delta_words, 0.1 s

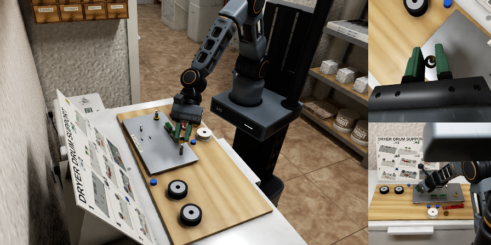R 26 555 703, -16 69 -70, -98 -1 22, 21. Camera 657, 3 58 81, 100 -6 0

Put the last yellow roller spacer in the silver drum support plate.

R down 3 near 2 tipaway 0 close 9
